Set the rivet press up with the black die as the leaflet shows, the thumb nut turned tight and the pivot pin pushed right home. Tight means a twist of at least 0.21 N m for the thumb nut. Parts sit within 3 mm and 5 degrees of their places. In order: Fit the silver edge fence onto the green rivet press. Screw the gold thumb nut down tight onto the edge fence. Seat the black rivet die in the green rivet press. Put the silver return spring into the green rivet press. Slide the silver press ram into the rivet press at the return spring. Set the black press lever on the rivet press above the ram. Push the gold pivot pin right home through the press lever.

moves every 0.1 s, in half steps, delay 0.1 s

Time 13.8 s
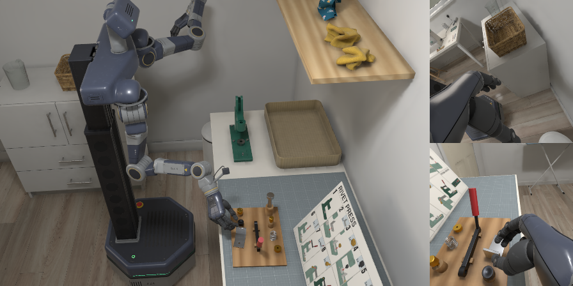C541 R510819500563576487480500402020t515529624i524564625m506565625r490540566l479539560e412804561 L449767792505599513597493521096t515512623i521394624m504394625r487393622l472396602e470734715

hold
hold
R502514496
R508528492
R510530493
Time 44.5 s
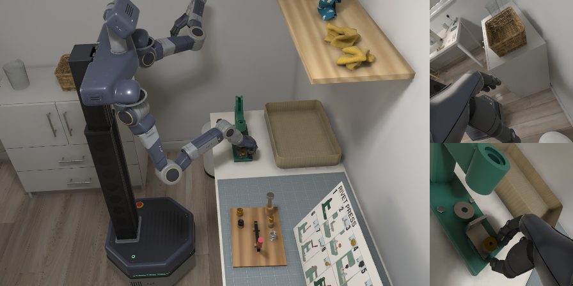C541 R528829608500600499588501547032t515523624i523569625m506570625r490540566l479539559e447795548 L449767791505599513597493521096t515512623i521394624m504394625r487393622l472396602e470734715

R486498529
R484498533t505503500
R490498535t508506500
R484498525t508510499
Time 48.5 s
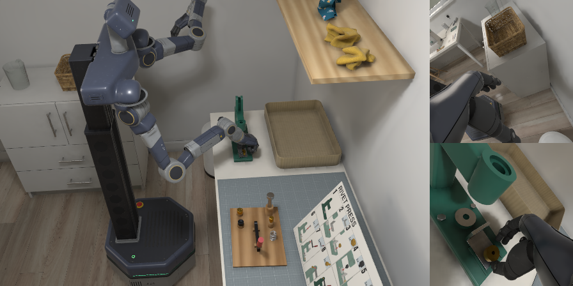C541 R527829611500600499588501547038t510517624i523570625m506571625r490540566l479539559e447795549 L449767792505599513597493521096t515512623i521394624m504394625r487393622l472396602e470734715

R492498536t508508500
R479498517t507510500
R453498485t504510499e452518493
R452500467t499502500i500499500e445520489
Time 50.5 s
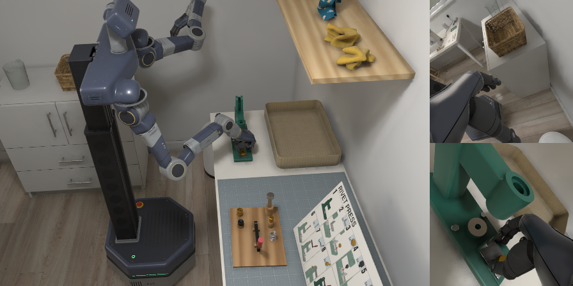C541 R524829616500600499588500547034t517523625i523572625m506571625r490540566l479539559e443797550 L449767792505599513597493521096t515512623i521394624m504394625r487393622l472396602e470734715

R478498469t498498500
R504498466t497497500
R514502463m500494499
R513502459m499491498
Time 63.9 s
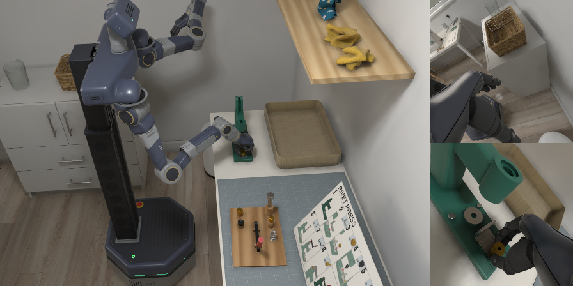C541 R524829610500600500589500546019t515530624i524564625m506565625r490540564l478540558e443797548 L449767792505599513597493521096t515512623i521394624m504394625r487393622l472396602e470734715

Rt503532486i498483494m499483493r500500497l501501498
Rr500500497l501501498
Rr500500497l501501498
Rr500501497l500500498
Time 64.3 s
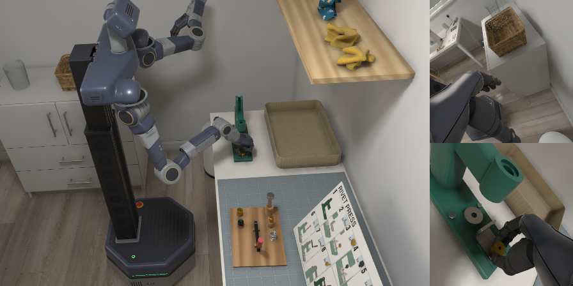C541 R524829610500600500589500546017t516531624i525564625m505563625r490540560l479540555e443797548 L449767792505599513597493521096t515512623i521394624m504394625r487393622l472396602e470734715

R498498498500508500500
R498498498500522498500r500501497l500500498
R498498498500532498500
R500498498500534500500
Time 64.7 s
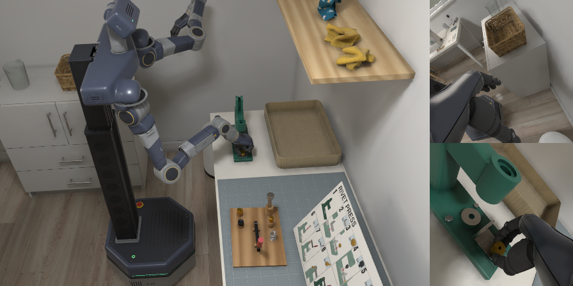C541 R524829610500600500594499533017t514531624i525563625m505563625r490541557l478541553e442798550 L449767792505599513597493521096t515512623i521394624m504394625r487393622l472396602e470734715

R500498498500534500500r500501499l500501498
R500498496500534500500
R500498496500534500500t508532486r500501499
R500498496500536500500
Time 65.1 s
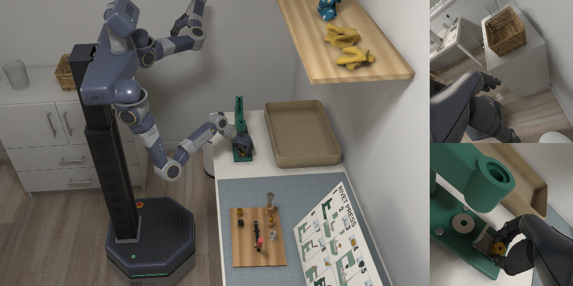C541 R524829611500600500600500508017t511531624i525562625m505563625r490542556l478542551e443798554 L449767792505599513597493521096t515512623i521394624m504394625r487393622l472396602e470734715

R500498496500536500500
R500498496500534500500
R500498496500534500500t510532486r499501500
R500498494498536500500
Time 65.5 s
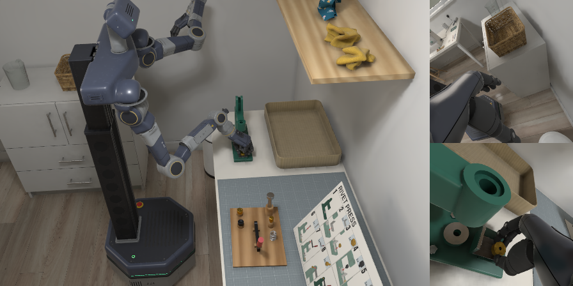C541 R524829611500600501598500482016t511531624i525562625m505563625r490542556l478542551e446797557 L449767792505599513597493521096t515512623i521394624m504394625r487393622l472396602e470734715

R498498494498536500500
R500498494500536500500t512532486i496485494e527486516
R500498494500536500500
R498498494500536500500
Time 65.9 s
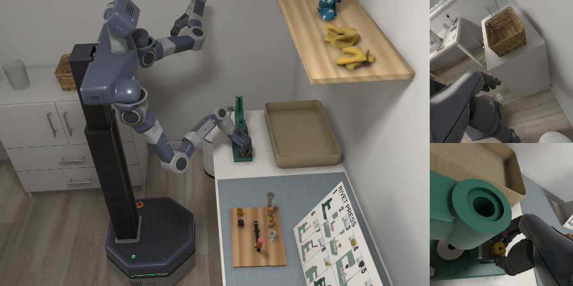C541 R524829611501600500590499457016t510531624i526562625m505563625r489543556l478542551e451795561 L449767792505599513597493521096t515512623i521394624m504394625r487393622l472396602e470734715

R498498494500536500500t514532486
R498498494500536502500
R498498494498536502500
R498498494498536500500t516532486i495484494
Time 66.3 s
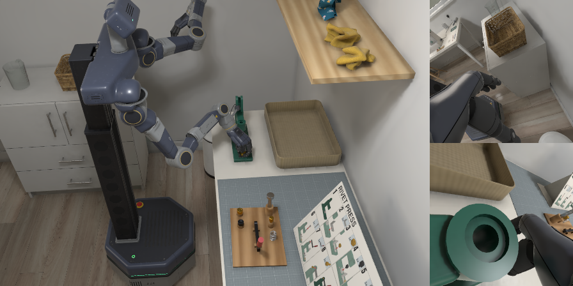C541 R524829610500600500576500435016t510531624i525562625m505562625r489543556l478542551e455793566 L449767792505599513597493521096t515512623i521394624m504394625r487393622l472396602e470734715

R498498498500528500500t516533485
R500498498
Rt517533485m500487494
hold
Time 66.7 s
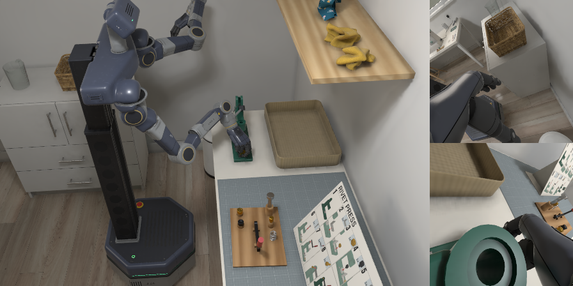C541 R523829610500600499568499427015t510532624i524563625m505560624r489543556l478542551e457791569 L449767792505599513597493521096t515512623i521394624m504394625r487393622l472396602e470734715

R498500498
Rt518533485i496482493m500488494
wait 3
Rt511519494i498489497m500494498
Rt501502500i500499500m500499500
Rt500499500i500501500m500501500
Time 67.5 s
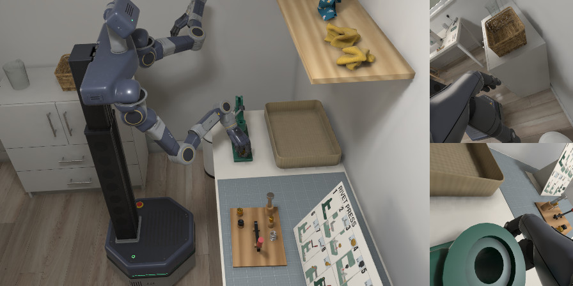C541 R523829610501600499568499427016t511531624i524564625m505560624r489543556l478542551e456792569 L449767792505599513597493521096t515512623i521394624m504394625r487393622l472396602e470734715

R500500500t500498500i500503500m500503500
Rt501497500i500504500m500504500
Rt503493500i500507500m500508500r500499502l500499501
Rt505491500m501511500r501497503l500499504
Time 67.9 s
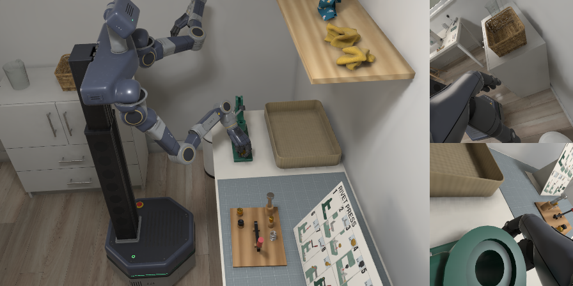C541 R524829610501600500568499426023t510527624i524568625m505564625r489543556l478542551e457791569 L449767792505599513597493521096t515512623i521394624m504394625r487393622l472396602e470734715

Rt504494500i500503500m501507501r500498506l501498506
Rt502498500r500500504
Rr500500503l500500502
Rt501501500r500500502l500500502
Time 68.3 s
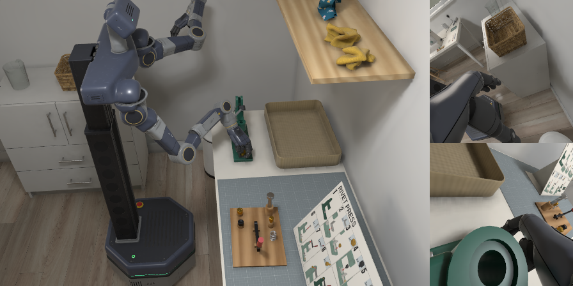C541 R524829610500600500568499427037t514521624i524572625m506572625r490541562l478539556e457791569 L449767792505599513597493521096t515512623i521394624m504394625r487393622l472396602e470734715

Rr500500502l501499502
Rr500500502l501499503
Rr500500502
Rr500500502
R498498498500496500500
R500498500500488500500
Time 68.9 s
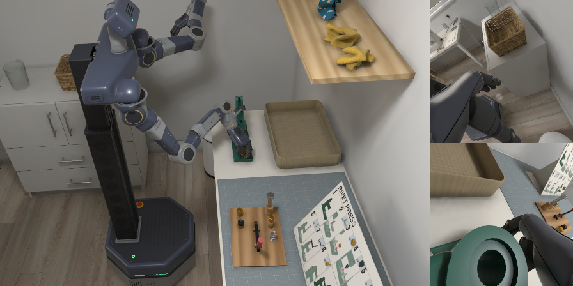C541 R523829610500600500569500427036t515521624i524572625m506572626r490541566l479539560e457792569 L449767792505599513597493521096t515512623i521394624m504394625r487393622l472396602e470734715

R500498500500480500500
R498498498500472500500
R498498498502466500500
R498498498502464500500
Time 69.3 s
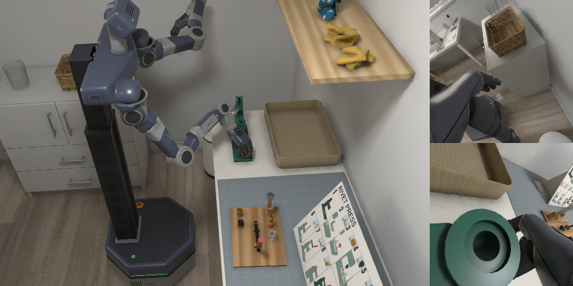C541 R524829610500600500582500443036t515521624i524572625m506572626r490541566l479539560e454794565 L449767792505599513597493521096t515512623i521394624m504394625r487393622l472396602e470734715

R498498498500464498500
R498500498500466498500
R498500500500466500500
R498500500500464500500
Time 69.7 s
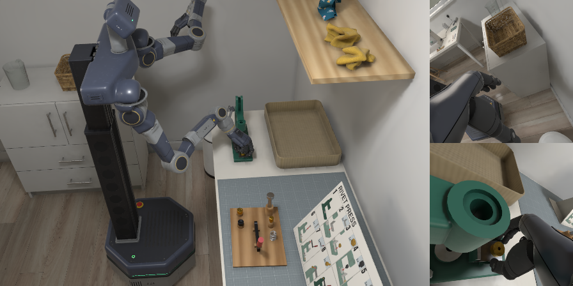C541 R524829610500600500594500467036t515521624i524572625m506572626r490541566l479539560e449796560 L449767792505599513597493521096t515512623i521394624m504394625r487393622l472396602e470734715

R498498498500464500500
R498498498502466500500
R498500498502466500500
R498500498500464498500e489502479
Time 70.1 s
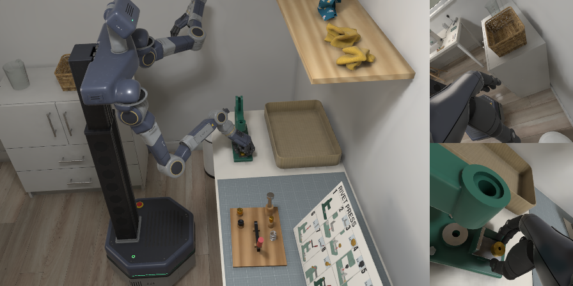C541 R524829610500600500600500493036t515521624i524572625m506572626r490541566l479539560e444798556 L449767792505599513597493521096t515512623i521394624m504394625r487393622l472396602e470734715

R500498498500464498500
R498498496500466500500
R498500498500466500500
R498500498502464500500
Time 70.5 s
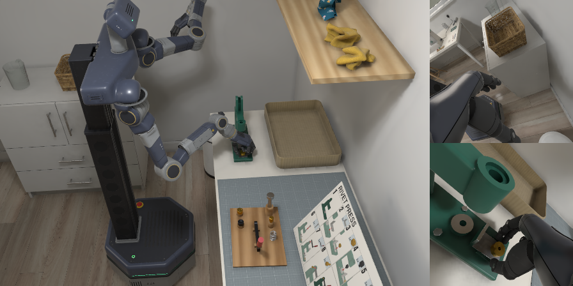C541 R524829610501600500598500520036t515521624i524572625m506572626r490541566l479539560e442798552 L449767792505599513597493521096t515512623i521394624m504394625r487393622l472396602e470734715

R498498498502466500500
R498498498500470500500
R498498498500476500500
R498500498500482500500
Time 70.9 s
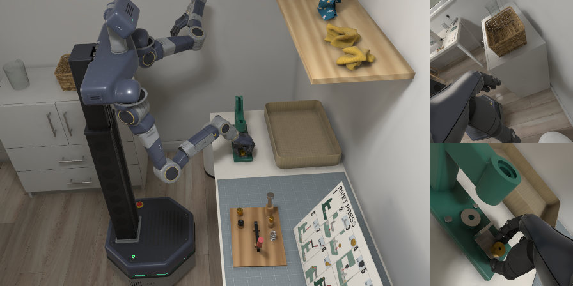C541 R524829610500600500591500542036t515521624i524572625m506572626r490541566l479539560e442798550 L449767792505599513597493521096t515512623i521394624m504394625r487393622l472396602e470734715

R498500498500490500500
R498498498500496500500
hold
hold
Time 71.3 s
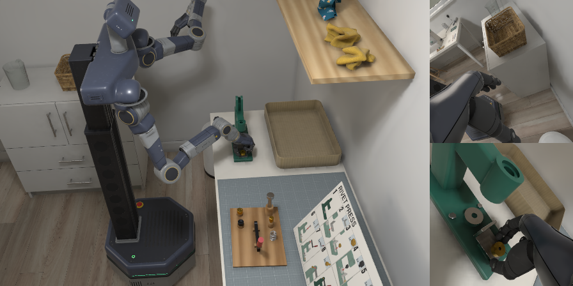C541 R524829610500600500588500547036t515521624i524572625m506572626r490541566l479539560e443797549 L449767792505599513597493521096t515512623i521394624m504394625r487393622l472396602e470734715

Rt500502501i500496500m500496500
Rt500511501i500488500m500488500
Rt500511500i500488500m500487500
Rt500505499i499498499m500498499
Rt501511496i498496498m500495497r500500499l500501498
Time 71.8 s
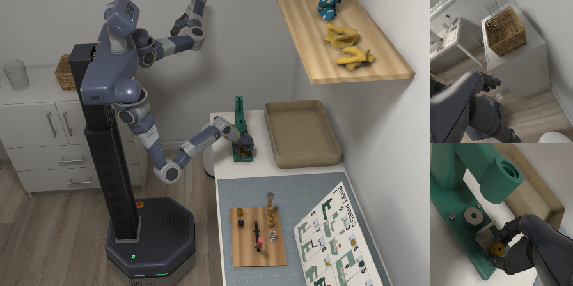C541 R524829610500600500589500547021t515528625i525564626m506564626r490541566l479539560e443797549 L449767792505599513597493521096t515512623i521394624m504394625r487393622l472396602e470734715

Rt502524491i498490496m499490494r500500497l501500497
Rt504531487i498484495m499484493l501500497
Ri498484494r500500497l501500497
Rt503530487i497483494m500484493r500500497
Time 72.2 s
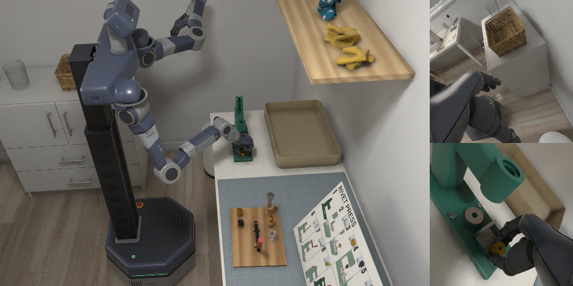C541 R524829610500600500589500547018t515531624i525563625m505564625r490541563l479539556e442797549 L449767792505599513597493521096t515512623i521394624m504394625r487393622l472396602e470734715

Rl500500498
Rr500500497l500500498
Rl500501498
hold
Rr500501498l500501498
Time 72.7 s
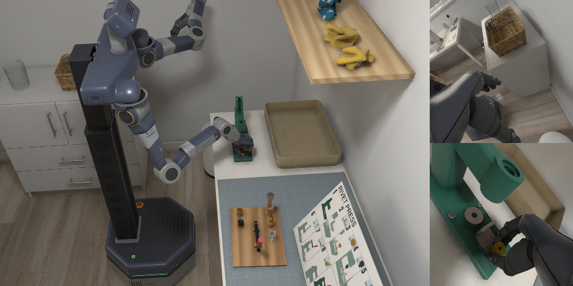C541 R524829610500600500589500546018t515531624i525563625m506563625r490541558l479540553e442797549 L449767792505599513597493521096t515512623i521394624m504394625r487393622l472396602e470734715

hold
hold
R500496498502514500500r500501498l500501499
R500496498502528500500
R498496498500534500500
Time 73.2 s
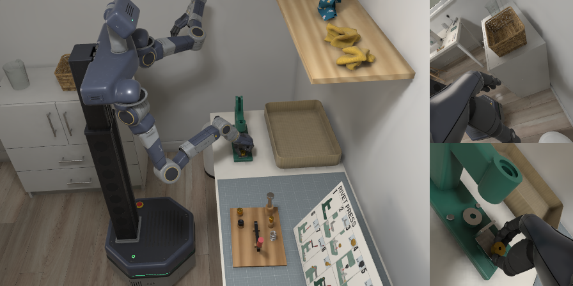C541 R524829611500600501593500537018t513530624i525563625m506564625r490542556l478541551e442798551 L449767792505599513597493521096t515512623i521394624m504394625r487393622l472396602e470734715

R500496498500536500500
R500496496500536500500t507531487r499501500
R500496494498534498500
R498496494498534498500t511531487
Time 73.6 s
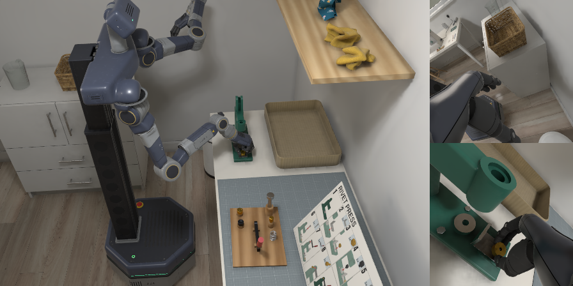C541 R524829611500600500599500512017t509531623i525562625m507564625r490543556l478541551e442798554 L449767792505599513597493521096t515512623i521394624m504394625r487393622l472396602e470734715

R498496494500536500500
R498496496500536500500t513531487
R498496496500536500500
R498496496500536500500t516531487e529488514
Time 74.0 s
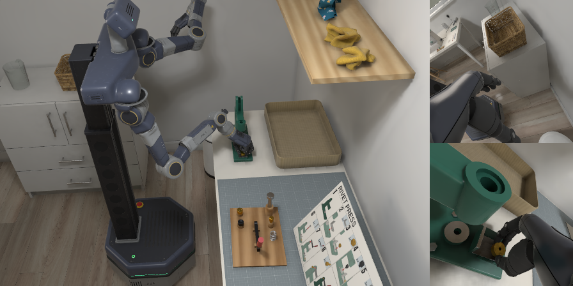C541 R524829611501600501599499486016t507531623i525561625m507564625r490543556l478541551e445798557 L449767792505599513597493521096t515512623i521394624m504394625r487393622l472396602e470734715

R498496496498536502500
R498496498500536502500t518531487m498484493
R498496500500534500500
R498496500500534500500t520531486i495484494m499487494
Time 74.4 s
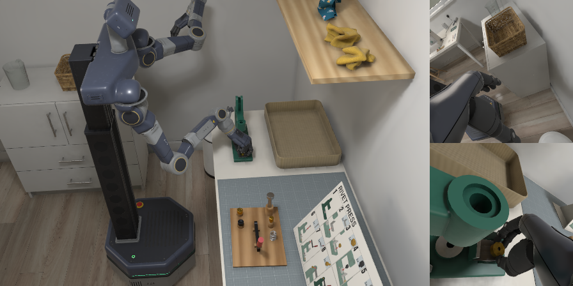C541 R524829610500600500592500461014t506532623i526562625m505560624r490543556l478541551e450796560 L449767792505599513597493521096t515512623i521394624m504394625r487393622l472396602e470734715

R498496500500536500500
R498496500500536500500t522531486i495483493m501489495
R498496500500536500500
R498496500500536500500
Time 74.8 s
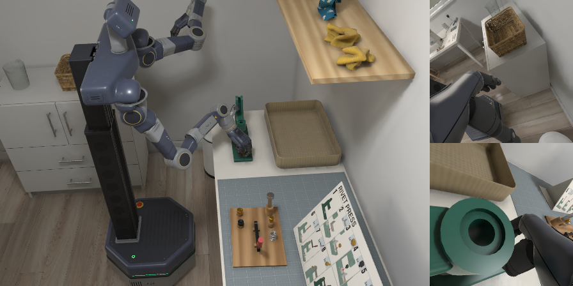C541 R523829609500600500579499438013t508533623i523563625m506558623r490543556l478541551e454793565 L449767792505599513597493521096t515512623i521394624m504394625r487393622l472396602e470734715

R502496506500534500500
R504496508500520500500t521530486i498481493m499493497
R506496508502506500500t510530488i498481494m499491497
hold
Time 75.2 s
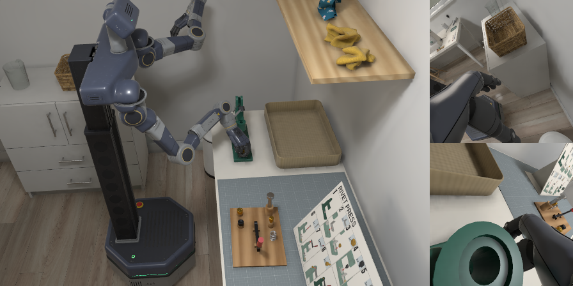C541 R523829609500600499568499426008t508535622i525563625m505552621r490543556l478541551e456792569 L449767792505599513597493521096t515512623i521394624m504394625r487393622l472396602e470734715

R506496506t510527489m500494497
R500500500500500500500t512522492i496483495m501495498
hold
Ri496482494
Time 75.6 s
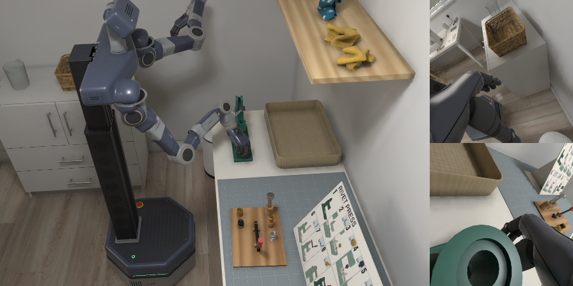C541 R523829609500600499567499426003t506539622i525562626m506552622r490543556l478541551e456792569 L449767792505599513597493521096t515512623i521394624m504394625r487393622l472396602e470734715

Rt512523492m500494498
R498500498500500500500
hold
Rt511524491i496481494m499493497
hold
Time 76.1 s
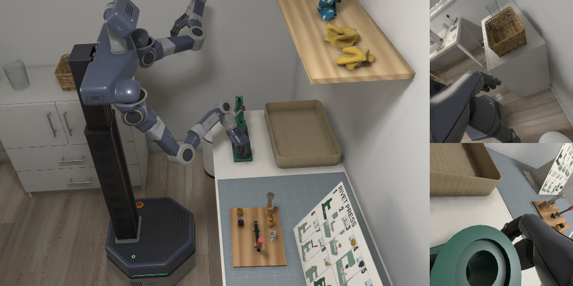C541 R523829609501600498566498425003t506539622i525562626m506551623r490543556l478541551e456792569 L449767792505599513597493521096t515512623i521394624m504394625r487393622l472396602e470734715

R498498498500500500500
hold
R498500498t512525490i496480493m500492496
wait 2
Rt512522491i497482493m499495497
Rt510507497i498494497m500505500r500498502l501499503
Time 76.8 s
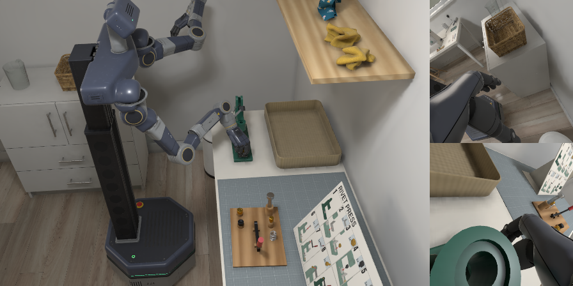C541 R523828608501600498566498425002t506539623i525561627m506550623r490543556l478541551e456792569 L449767792505599513597493521096t515512623i521394624m504394625r487393622l472396602e470734715

Rt508489501i499508499m500514501r500498506
Rt507482502i499509499m501518502r501497507l500498505
Rt508481502i499510499m500517502r500499507l500499503
Rt508486501r500500504
